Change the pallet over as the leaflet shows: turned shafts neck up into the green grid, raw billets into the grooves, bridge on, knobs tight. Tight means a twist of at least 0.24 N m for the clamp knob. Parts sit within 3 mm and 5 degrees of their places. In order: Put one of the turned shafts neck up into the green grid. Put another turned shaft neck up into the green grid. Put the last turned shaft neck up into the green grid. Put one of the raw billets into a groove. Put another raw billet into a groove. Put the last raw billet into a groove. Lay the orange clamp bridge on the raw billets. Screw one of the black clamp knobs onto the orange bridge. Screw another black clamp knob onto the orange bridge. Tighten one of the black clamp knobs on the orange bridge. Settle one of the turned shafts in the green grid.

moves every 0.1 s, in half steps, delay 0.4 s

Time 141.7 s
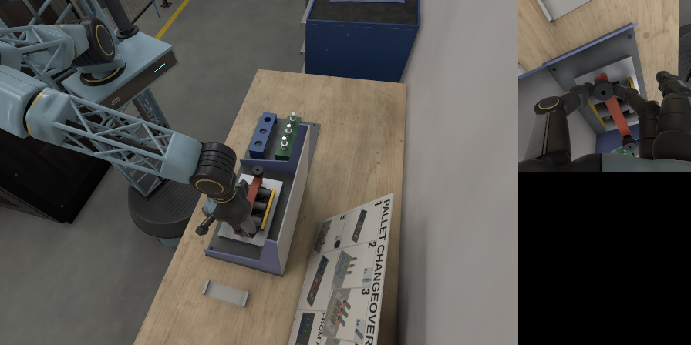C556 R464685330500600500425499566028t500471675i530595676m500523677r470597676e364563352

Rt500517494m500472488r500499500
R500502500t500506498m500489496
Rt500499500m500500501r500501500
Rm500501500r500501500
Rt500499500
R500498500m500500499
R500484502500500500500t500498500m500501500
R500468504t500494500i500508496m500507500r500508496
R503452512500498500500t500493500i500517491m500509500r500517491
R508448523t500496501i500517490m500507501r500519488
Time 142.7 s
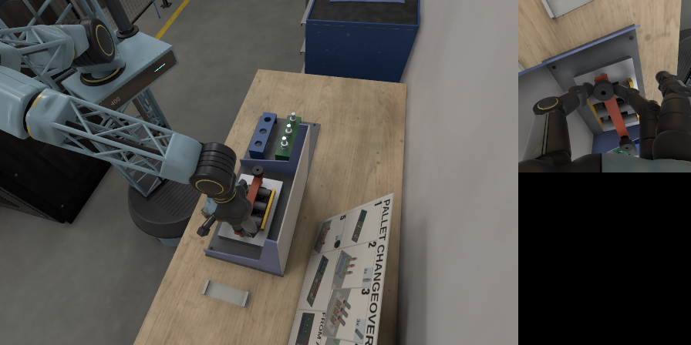C556 R464685330500600500422500563033t500469675i530595676m500525678r470596676e364563352

R513462539500498500500t500499501i500516489r500515489
R517480555500496500500t500501500i500514489r500513490
R525494576500492500500t500502500
R533500598500492500500i500506495m500499500r500506496
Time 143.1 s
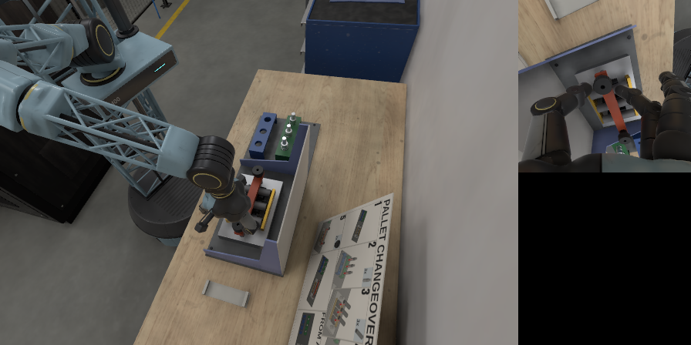C556 R464679331500600500422500563043t500464675i530603672m500531677r470604672e363560354

R538504613500492500500
R538506615500490500500i500502499
R533506604500490500500e539492515
R526506586r500501499
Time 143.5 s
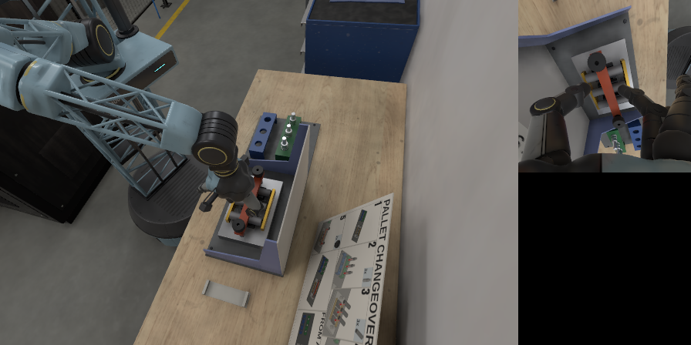C556 R468673342500600500420500560047t500463676i530621660m500534678r470622659e365554357

R517504561502496500500
R511500537502496500500r500502498
R506500518
hold
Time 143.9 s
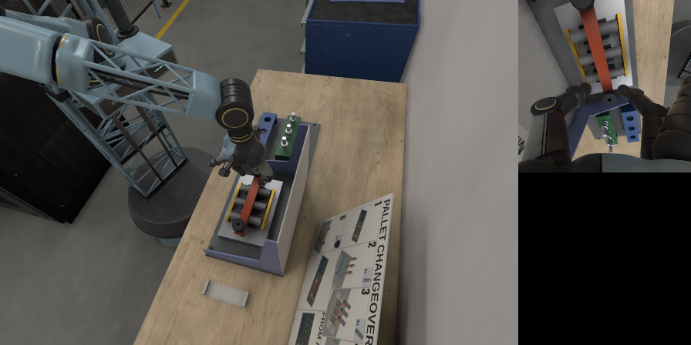C556 R476674366500600499416501555046t500464676i530625657m500533678r470623658e374550362

hold
hold
hold
R500514500
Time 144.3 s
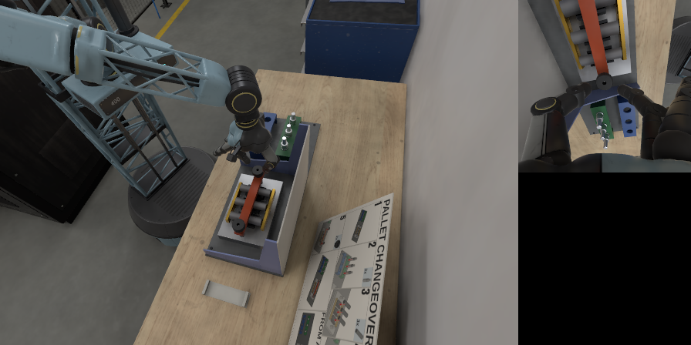C556 R478675375500600499415500553046t500464676i530625657m500533678r470623659e378550363

R500528500500500498500
R500534500
R500532500
R500526500
R500520500
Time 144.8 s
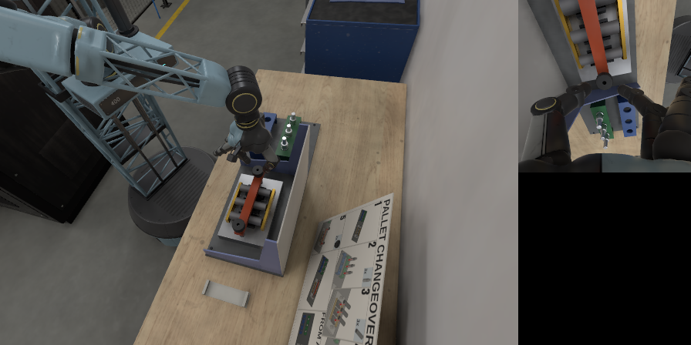C556 R479676375500600500415500553045t500464676i530625657m500533678r470623659e378550363

R500510500
hold
hold
hold
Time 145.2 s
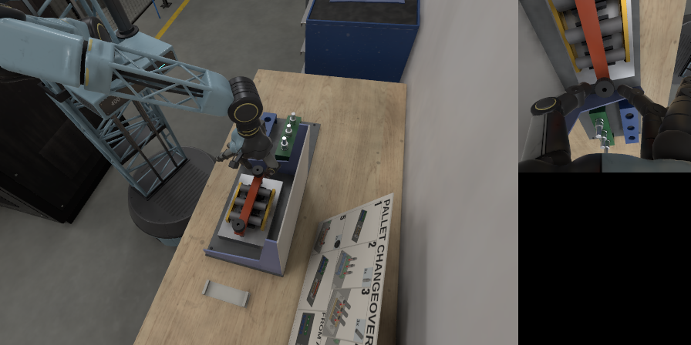C556 R479683375501600500415501553045t500464676i530625657m500533678r470623659e380553361

Rt500503501m500496500r500502498
Rt500506501m500492500
Rt500509500m500490500
Rt500506500m500494500
Rt500506500m500499500
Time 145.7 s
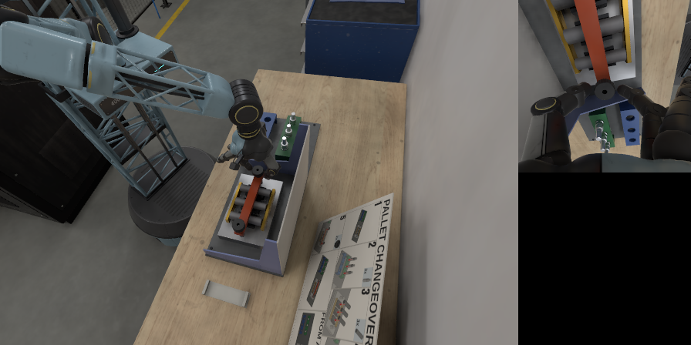C556 R479684375501600500415501553045t500464676i530625657m500533678r470623659e381554361

Rt500505498m500491497r500502498
Rt500514495i500496503m500477491r500499501
Rt500522491i500493506m500464484r500495504
R500500500500502500500t500523491i500493506m500463483r500492506
R498500498500506500500t500523491i500492506m500463483r500492506
R498498498500508500500i500492506r500492506
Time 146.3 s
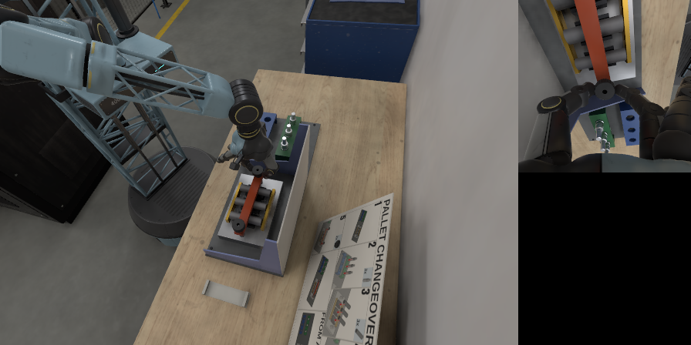C556 R479684375501600500415501553032t500472676i530625657m500527679r470622660e381554361

R498498498500510500500i500492506r500492505
R500498500500512500500i500492505r500493504
R500498500500512500500i500493505r500495503
R500498500500512500500r500494503
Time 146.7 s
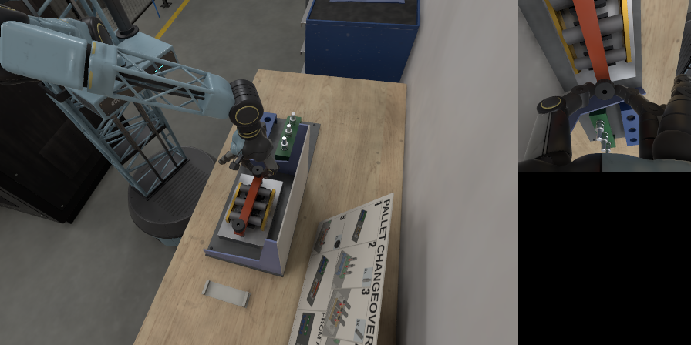C556 R479684375501600500416501554029t500473676i530616664m500525678r470614666e381554361

R498498498500514500500i500497502r500494503
R498498498500512500500i500502499
R498498498500508500500r500495502
R500500498500506500500i500502499r500495502
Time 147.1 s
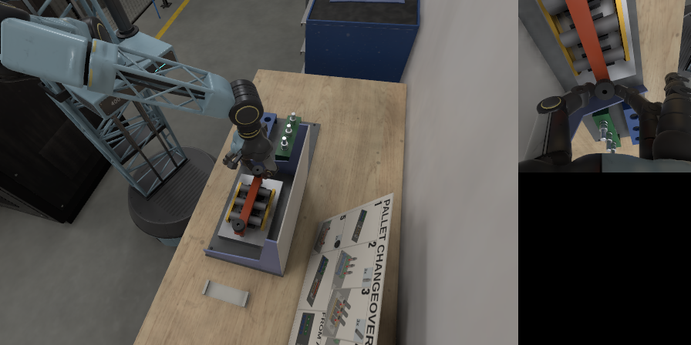C556 R479684375501600500420501560029t500473676i530607671m500525678r470605671e381553362

R500500500500506500500
R500498500500506500500i500500499
R500498500500506498500
R500498500500506498500
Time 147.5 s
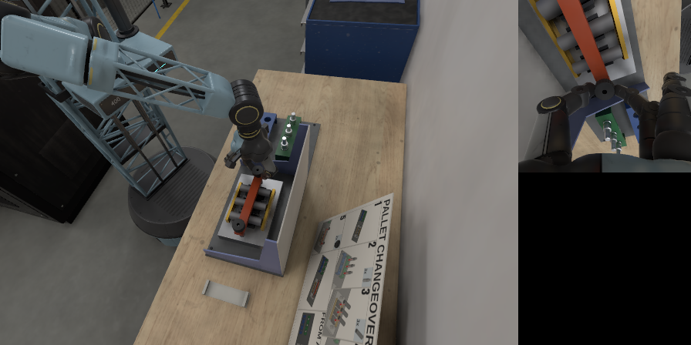C556 R479684375501600500425500566028t500473676i530607671m500524678r470599674e382552363

R500498500500506500500
hold
R500498500500506500500
hold
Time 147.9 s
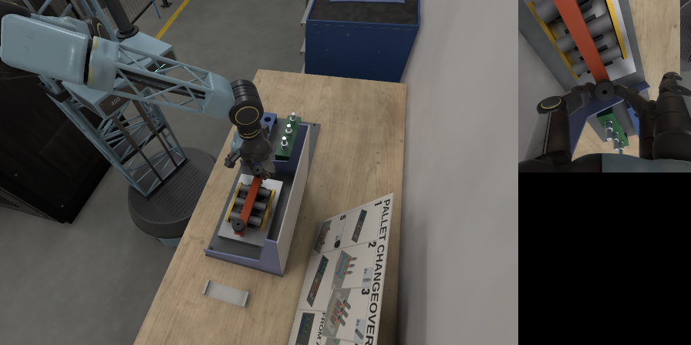C556 R479684375501600500427501568028t500473676i530604673m500525678r470596676e382552363

R500500500500506500500
R500500500500506500500
R500498500500506500500
R500498500500506500500
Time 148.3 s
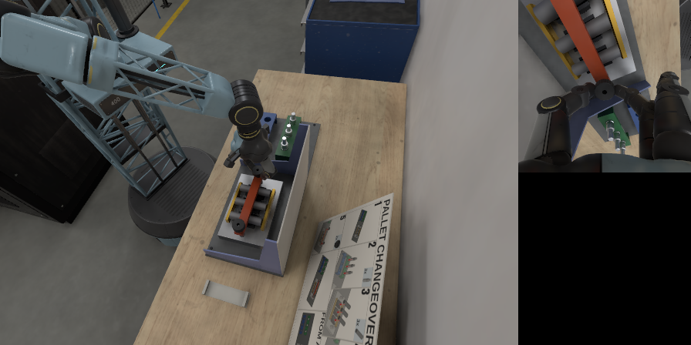C556 R479684375501600500429500570028t500473676i530602674m500524678r470596676e382552363

R500500500500506500500
R500498500500506498500
R500500500500498500500
hold
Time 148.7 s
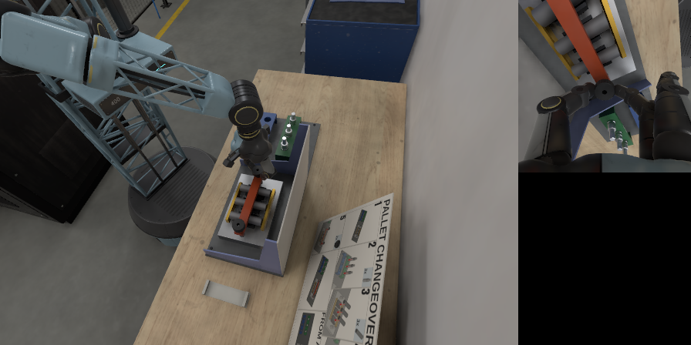C556 R479684375501600500430500572028t500473675i530602674m500524678r470596676e382552363

hold
hold
hold
Rt500513496i500504498m500479493
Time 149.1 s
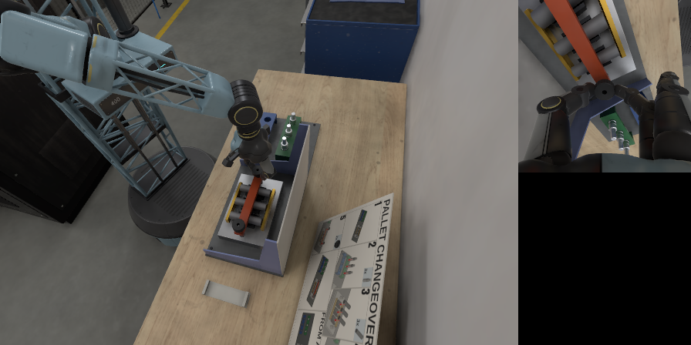C556 R479684375501600500431500572028t500473675i530602674m500524678r470595676e382552363

Rt500501500i500501500m500498500
Rt500499500m500501500
hold
Rt500499500
Rm500500499
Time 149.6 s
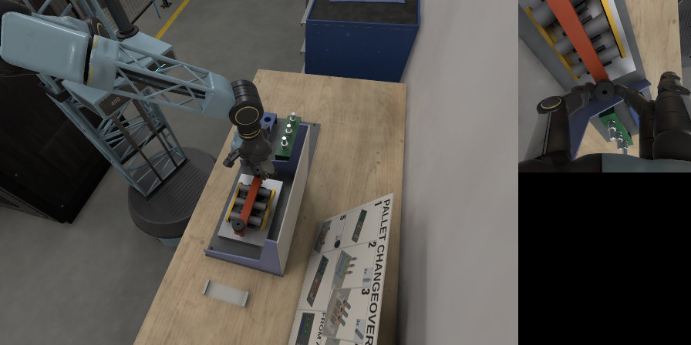C556 R479684375500600500430500572029t500473676i530603673m500525678r470595676e382552363

Rt500496500i500506497m500504500r500505497
Rt500491500i500508495m500509500r500516491
Rt500488500i500512492m500511500r500520488
Rt500489500i500516488m500510500r500519488
Rt500494500r500514490
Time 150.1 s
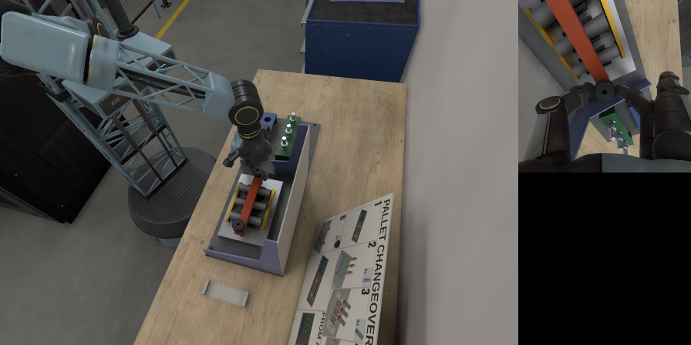C556 R479684375500600500431500572033t500470676i530601675m500527678r470596676e382552363

Ri500511491
Rr500504496
Rr500502498
Ri500501499r500502498
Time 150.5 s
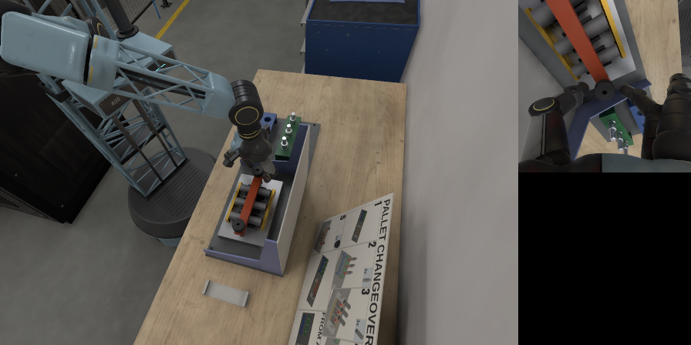C556 R479684375500600500431500572056t500459676i530616665m500539678r470618663e382552363

hold
hold
Ri500502498
R500492500
R498480500
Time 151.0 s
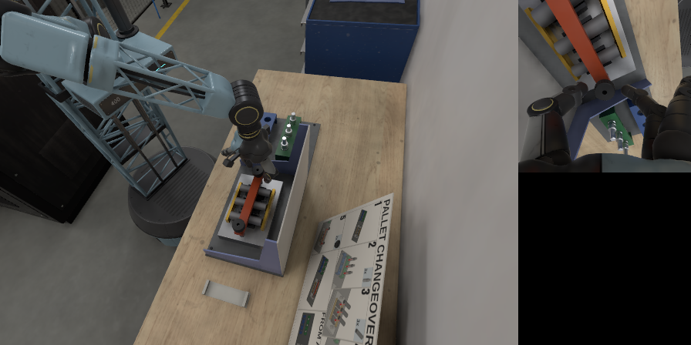C556 R479684375500600500431500572059t500458676i530624658m500540678r470624657e382552363

R496462500
R494444503
R488434503
R479438508
R469440511
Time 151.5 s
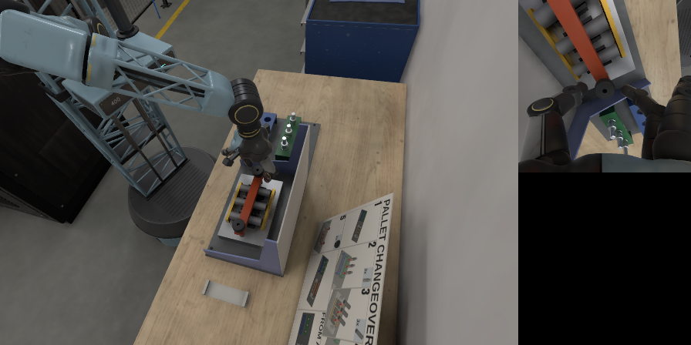C556 R479682375500600500431500572059t500458676i530623659m500540678r470624657e382551364

R455436514
R447432517
R447436517
R457450514
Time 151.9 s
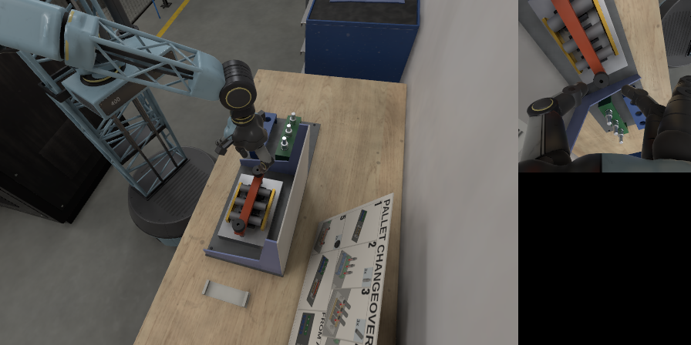C556 R476670376501600500431501572059t500458676i530623659m500540678r470624657e376543368

R473468508
R484484505
hold
R500498500
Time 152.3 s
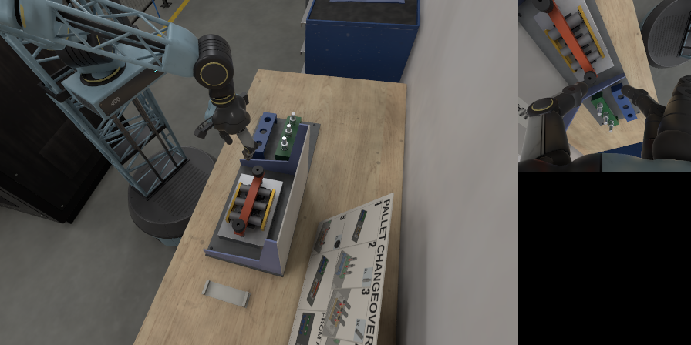C556 R466656379501600500431501572059t500458676i530623659m500540678r470624657e364532374

hold
hold
R509504511500502500500t500503500i500502498m500497500
R522508526t500507500m500493500
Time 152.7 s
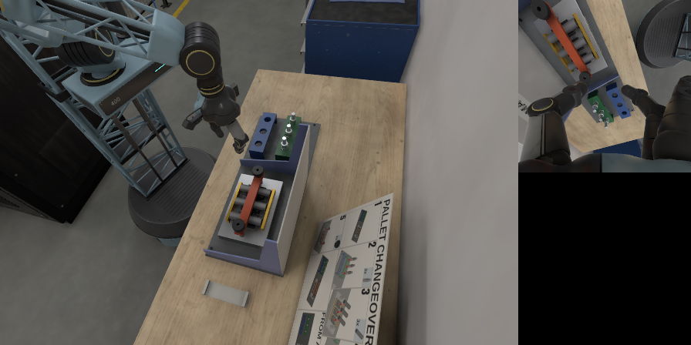C556 R462652380501600500431501572059t500458676i530623659m500540678r470624657e359528377

R542516547500504500500t500510500m500490500e550508500
R556520563500506500500t500503500m500497500e568512502
R569526578498508500500t500510498i500500499m500486497r500496504e585514509
R578528588498508500500t500503500i500503497m500498500r500501500e598516516
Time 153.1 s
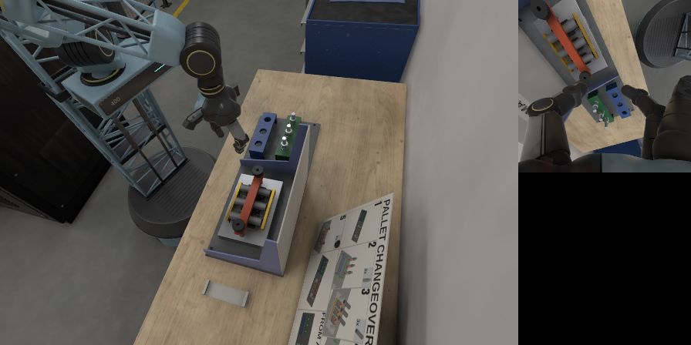C556 R462652381501600500431500573058t500458676i530623659m500540678r470624657e360529377

R580530591500508500500t500503500m500498500r500501500
R580532591500510500500t500510498i500502498m500487497r500498502
R580532591500510498500t500501500i500504496m500500501r500500499
R582530593500508498500i500503497r500501499
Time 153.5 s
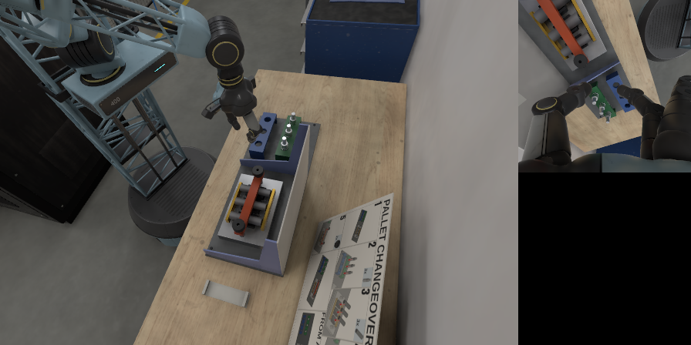C556 R474656393500600500434500576041t500466676i530621660m500530677r470624657e374531378

R578532590500508498500t500496501i500503497r500502498
R574534584500508498500r500503497
R562536571500506498500i500506494r500504496
R549536554500504498500m500501500
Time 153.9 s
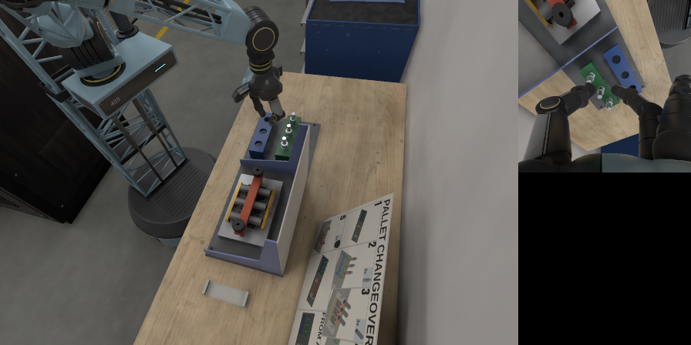C556 R491663413500600499440500580025t500473675i530619662m500521676r470623658e396535383

R527534530
R511528513
R502516502
hold
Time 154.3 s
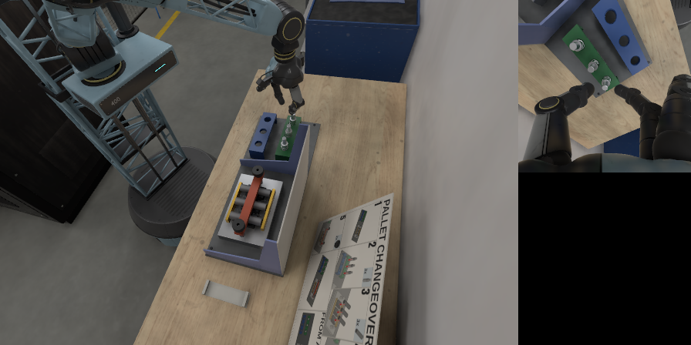C556 R506670430500600499445500583035t500470676i530618663m500528678r470622660e415542390

hold
hold
hold
R498510500
